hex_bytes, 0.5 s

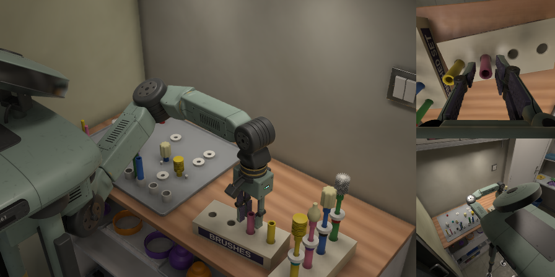R 91 899 958, 0 100 0, -69 0 72, 35. Base. Camera 993, -1 57 82, 100 2 0

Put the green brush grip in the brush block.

82F9B354D8047FD7B4B63800800800
